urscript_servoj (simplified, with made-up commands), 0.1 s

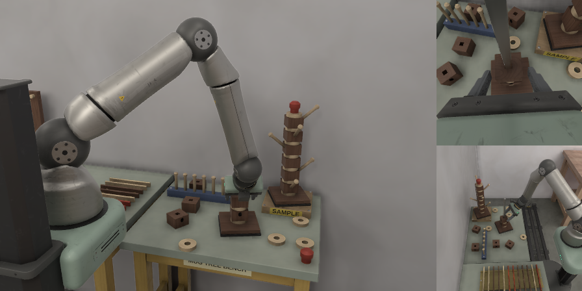R joints 49 50 -5 114 94 44 23, 462 -313 841, 66 21 -72, 31 -95 0, 73. Torso joints 573. Base. Camera -635 -524 1391, 92 24 -32, 25 -97 1
servoj([0.8493, 0.8804, -0.0847, 1.9832, 1.6401, 0.7764, 0.4071])
rq_move(87)
set_torso([0.573])
set_base([0.000, 0.000, 0.0000])

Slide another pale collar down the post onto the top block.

servoj([0.8864, 0.8698, -0.1145, 1.9693, 1.5671, 0.8142, 0.4414])
